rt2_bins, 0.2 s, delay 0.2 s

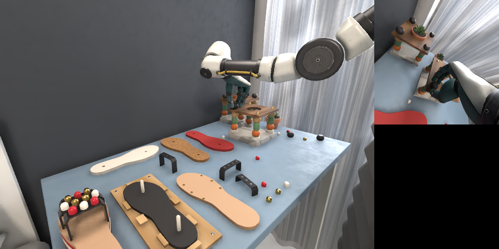R 526 -351 148, 0 -1 -100, -44 -90 1, 19, tips 15 29 125, 24 63 125, 6 63 125, -10 43 56, -22 41 51. Base. Camera 234 409 346, 55 -77 -33, -82 -57 -4

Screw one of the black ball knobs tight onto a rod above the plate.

0 128 128 128 128 127 192 180 128 127 128 128 129 128 128 128 128 128 128 128 128 128 128 128 128 128
